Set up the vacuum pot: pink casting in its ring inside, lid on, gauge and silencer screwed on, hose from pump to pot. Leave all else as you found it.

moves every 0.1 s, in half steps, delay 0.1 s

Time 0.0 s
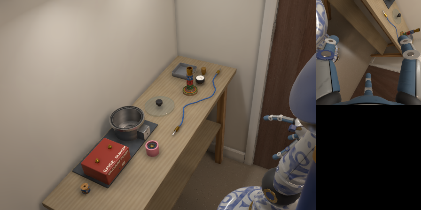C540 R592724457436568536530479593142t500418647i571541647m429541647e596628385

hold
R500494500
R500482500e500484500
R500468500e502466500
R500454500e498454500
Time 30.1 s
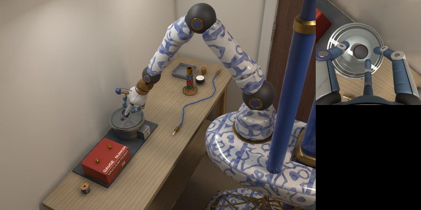C540 R447737524450585518534500594060t500440647i526513647m480511645e525620495

Rt500501500i507505500m473515500
R502506500t500503500m473514501
R504506500t500504500m473513501
R510496503t500504500m472512501
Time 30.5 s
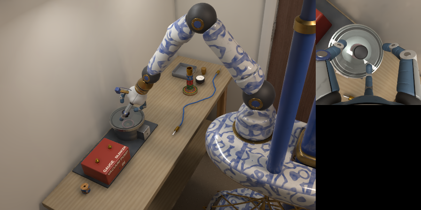C540 R447736524450585518534500594082t500436646i540523647m469521643e526619495

R519480508t500505500m472512502
R536462524500498500500t500505500m474510501
R554448542504496500500t500505500m481507500
R567440557512488499500t500504500m503497501
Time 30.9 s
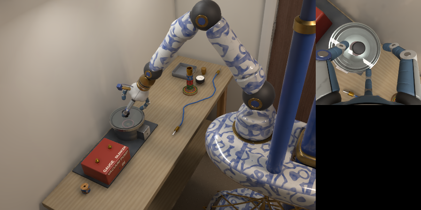C540 R450732526451585518534499594096t500442646i541523647m445531646e531616495

R574440564522478498500t500504500m516492502
R575448568533464495500t500504500m518491501
R577454572543454490500t500505500m513494500
R579460574550446485500t500505500
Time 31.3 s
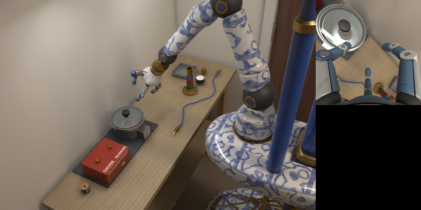C540 R465720539448582523518485597086t500447646i541523647m453526647e548609499

R579466576554442481500t500504500
R580472581553440477500
R582480581549438473500
R584484583543438468500
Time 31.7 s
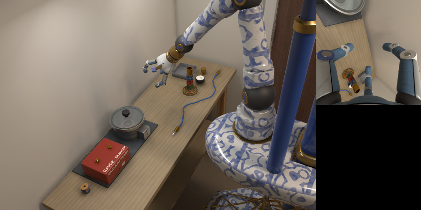C540 R481713554447579531476451584079t500452646i541523647m459523646e564607503

R584488583540438464500
R582492583536438461500
R580496583532436459500
R582500583530434459500
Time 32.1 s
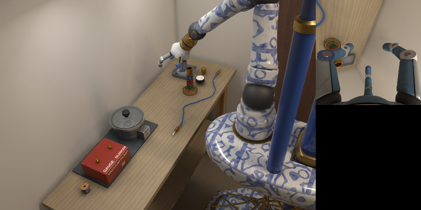C540 R498710571453582532432443546078t500453646i541523647m459523646e581611512

R582502583526432460500
R580508583520430458500
R578518580513428455500
R571538576507426452500e520582576
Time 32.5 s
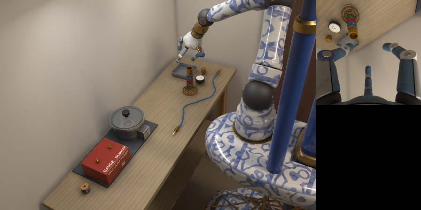C540 R516711588463589527407463496078t500453646i541523647m459523646e597623525

R563556569501424454500
R549578555494426457500
R534596540488432461500
R519606526487444467500
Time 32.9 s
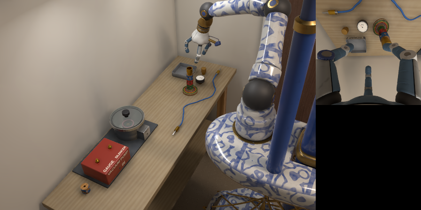C540 R530722602483598512416492446078t500453646i541523647m459523646e599640541

R512608517489458475500
R505598509494474483500e468562537
R502582504497486492500
R500558502
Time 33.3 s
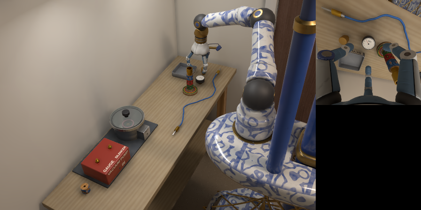C540 R534743606499600500436499423078t500453646i541523647m459523646e591655551

R498536500
R498518500
R500510498
hold
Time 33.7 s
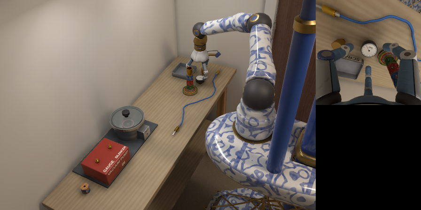C540 R534752606500600499438500421078t500453646i541523647m459523646e589660554

R500502500
hold
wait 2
R500510498t500504500i496498500m504498500
R500522498t500505500
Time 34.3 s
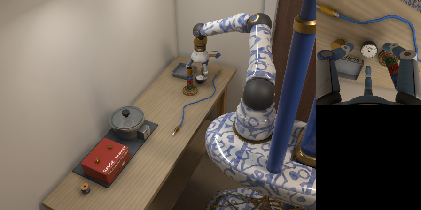C540 R534753606500600500438500421078t500453646i541523647m459523646e589660554

R498528498t500505500i496498500m504498500
R500528500t500505500i495497500m504498500
R500520500t500503500i496498499
R500514500t500510498i487493497m513493497
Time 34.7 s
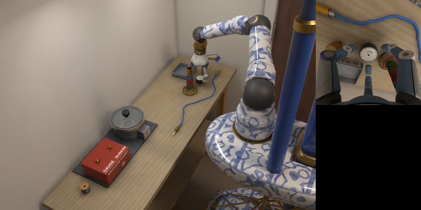C540 R534757606500600500438500421069t500458646i537521647m463521646e589663555

Rt500502500i498499500m502499500
R500504500t500499501i502501501
hold
Rt500498500
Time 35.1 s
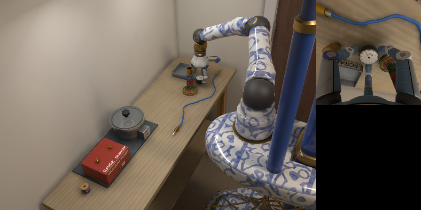C540 R534760606500600500438500421057t500463646i531518646m469518646e588664555

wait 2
Rt500503500i497498500m502499500
Rt500505500i495497500m504498500
hold
Rt500505500i495497500m504498500
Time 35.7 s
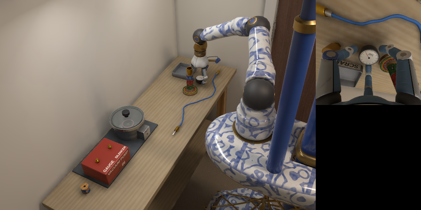C540 R534760606500600500438500421057t500463646i531518647m468519646e588664555

Rt500505500i495497500m504498500
Rt500505500i498499500m504498500
Rt500505500i501500499m504498500
Rt500502499i495497498m503498499
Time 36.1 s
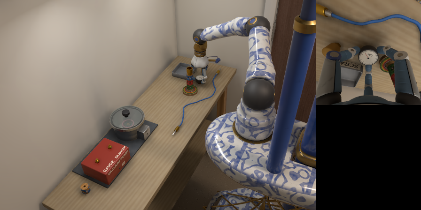C540 R534760606500600500438500421047t500469646i527516647m472516646e588664555

Rt500508497i486492495m510493496
Rt500514494i479488491m518488492
R500496500t500516494i479488491m520488491
R500480500m520489491
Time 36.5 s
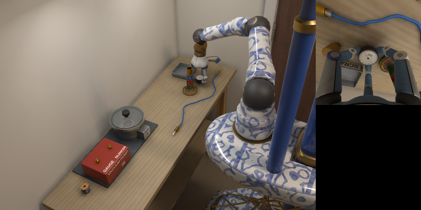C540 R534760606500600500438500421044t500470646i525515646m473515646e588664555

R498460498
R496434496e507468489
R495412493500496500500e510458483
R493396487500492500500e506450481
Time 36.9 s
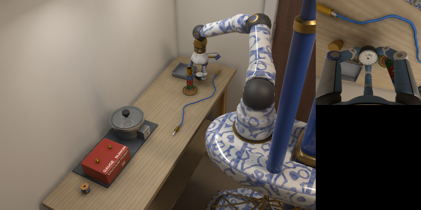C540 R534752605500600500438500421043t500470646i525515646m474515646e589660553

R486390482500488500500e500444476
R479390474500484500500e496446476
R473394465498480500500e494448475
R465404452498474500500e491452475
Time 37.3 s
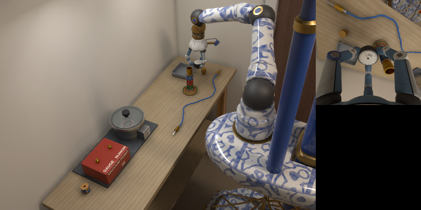C540 R531731602500600501445500417043t500470646i525515646m474515646e590649548

R454416441498470500500e488456477
R445432428500468498500e484462478
R440448421500466500500
R434466415498466500500
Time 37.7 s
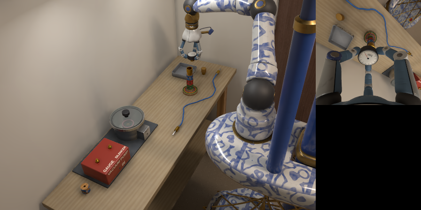C540 R522713590500600501462501407043t500470646i525515646m474515646e588639543

R433476411498466500500
R429484408498466500500i481487491m520490491
R429490408498468500500e466492499
R431494409498468500500e462498502
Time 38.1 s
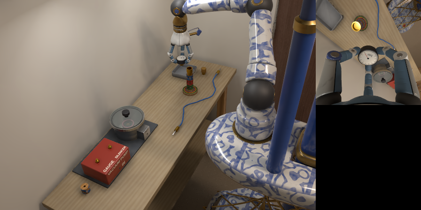C540 R510707575501600501483501401043t500470646i525515646m474515646e582633540

R431498409500466502500
R429498408500466502500
R429500408498466500500
R431500411498466500500
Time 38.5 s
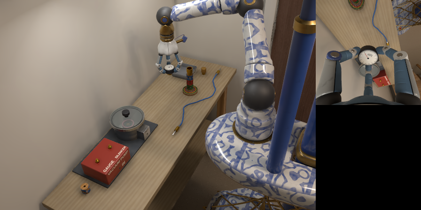C540 R494706553500600501510501401043t500470646i525514646m474515646e573632540

R431500409498466502500e438508500
R431502409500466502500e434512497
R429504408500468502500e426514492
R429506410500468500500e423514488
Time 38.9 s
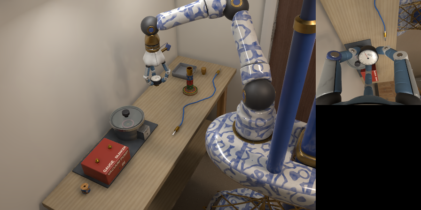C540 R479707534501600500534500406043t500470646i525514646m474515646e559633539

R431508409498466500500e419516484
R431512409498466502500e420520480
R431512411500466502500e418524474
R433514411500466502500e417526469
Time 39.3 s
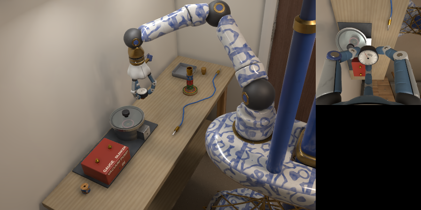C540 R464709515501600500556500417043t500470646i525514646m474515646e542637536

R433518411500466502500e417528463
R433524411500468502500t500516494i480489492m519489492e418532457
R431526411500468502500e419536451
R433528413500468502500e421538446
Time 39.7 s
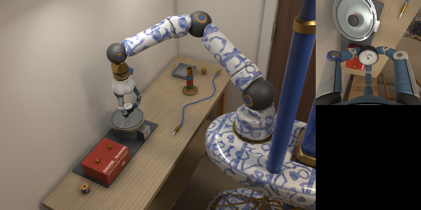C540 R450713497501600500574500433043t500470646i525514646m474515646e524643528

R433530413500470502500e424542440
R434532415500476502500
R434534415500480502500
R436538417500484502500
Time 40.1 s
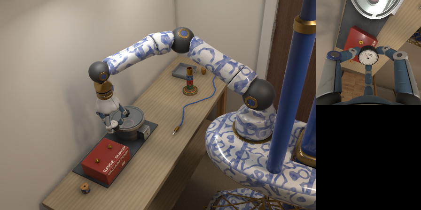C540 R436719478501600500586499450043t500470646i525514646m474515646e508652515

R438538421500488502500
R446536434500494502500
R457534447
R471526467
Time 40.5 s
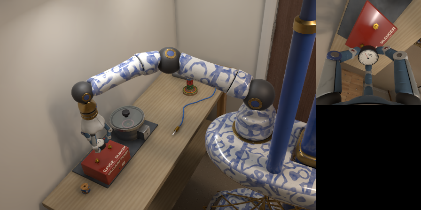C540 R423727462501600500591499458043t500470646i525514646m474515646e496661497

R484520482500500502500
R493510493
R496504496
R498500500
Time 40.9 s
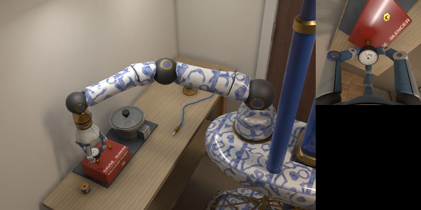C540 R419732457501600500591499458043t500470646i525514646m474515646e493666490

R498500500
hold
hold
hold
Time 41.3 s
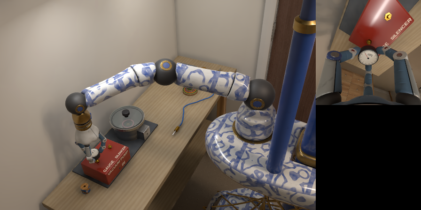C540 R419732457501600500591500458043t500470646i525514646m474515646e493666489

R502500504
R501502508
R501504510
R501504510
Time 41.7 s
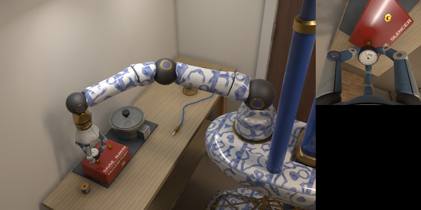C540 R419732457500600500591500458043t500470646i525514646m474515646e493666490

R501506510
R501506510e501510512
R501506510
R501506508
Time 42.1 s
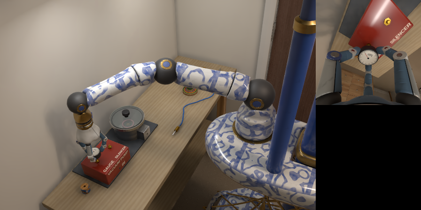C540 R419734460500600500591500458043t500470646i525514646m474515646e493667492

R499508506
R500510502
R500512500
R502510500
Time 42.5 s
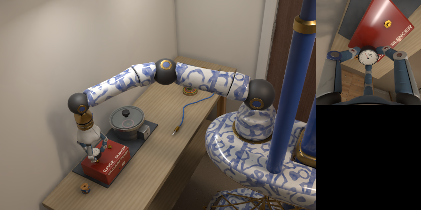C540 R419736461501600500591500458043t500470646i525514646m474515646e493668493

R502510500
R500508502
R498508502
R500506502
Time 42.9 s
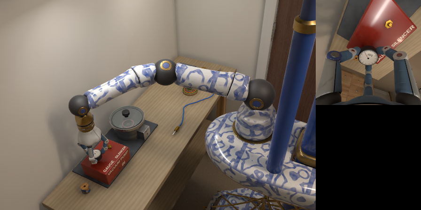C540 R419738460501600500591500458043t500471646i525515646m474515646e493669493

R500506502i481487491m519488491
R500508502
R500500500
R500498502
hold
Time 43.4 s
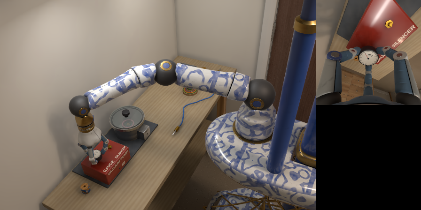C540 R419738460500600500591500458043t500471646i525515646m474515646e493669493

R500500502
hold
hold
R500500502500514500500t500516493i480486490m521487490
R500500502500530500500t500517493i479486490m522487490
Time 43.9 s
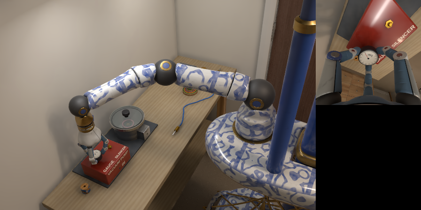C540 R419738460500600500591500458043t500471646i525515646m474516646e493669493

R500500502500554500500
R500500502500574500500
R500500502500594500500i478486489
R500500502500610500500e498496498
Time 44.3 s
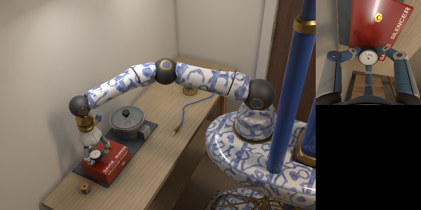C540 R419738460500600500566500424043t500471646i525515646m474516646e493668493

R500500502500618498500
R498500504500618498500
R498500502500618500500
R500498502500618500500e500488496
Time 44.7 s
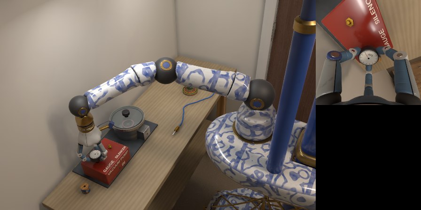C540 R419738460501600500500500400043t500471646i526515646m475516646e493666492

R500498502500618498500m520485489
R500500502500618498500
R500498502500618500500e499490494
R500498504500618500500
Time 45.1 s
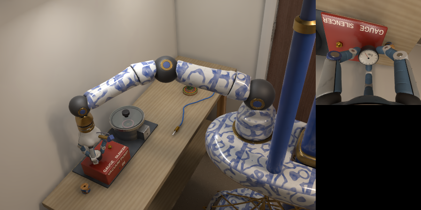C540 R419738460500600500419500441043t500471646i526514646m475516646e494664490

R500498504500618498500
R500498502500618498500i476488489m519486490
R500498502500618500500e499490492
R500498502500618500500
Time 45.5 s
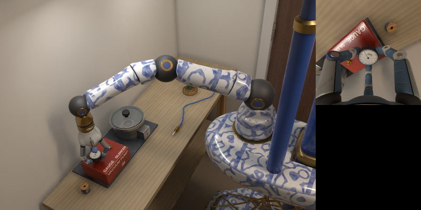C540 R419738460500600500402500520043t500470646i526514646m475515645e494661488

R500498504500618498500
R500498502500618498500
R500498502500618500500e499492492
R500498502500618500500
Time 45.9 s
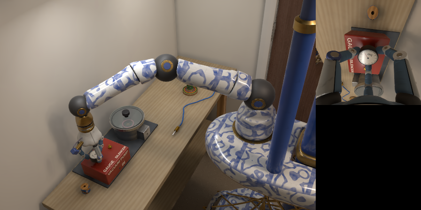C540 R419739460501600500449500586043t500470646i526514646m475515645e494659486

R500498502500616500500
R500498502500616498500
R500498502500618498500
R500498502500618498500e501492486
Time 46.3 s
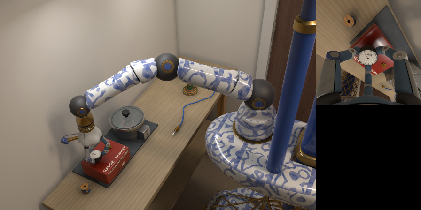C540 R419739461501600500530500595043t500470646i525514646m474514645e495657484

R500498500500616500500t500519493i478489490
R498498502500606500500
R498498502500568500500
R498498502500528500500i480487490m522487490
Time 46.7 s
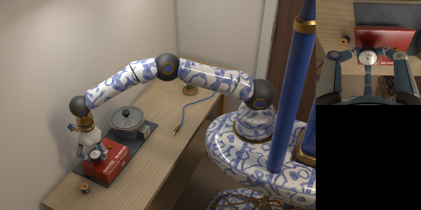C540 R419739461500600500588500547043t500471646i524515646m473514646e495655481

hold
hold
R500500500500500500500
hold
hold
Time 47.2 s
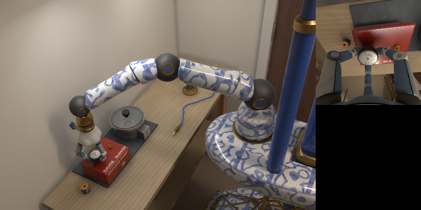C540 R419739461500600500591500542043t500471646i524515646m473514646e495655480

hold
R500500500500500500500
hold
Ri480485490m523488490
hold
Rt500517493i481486491m522488490
R500500500500498500500t500508497i491493496m511494496
R500498502500494500500t500499500i499500500m500499500
R500498502500490500500i501501500m499500500
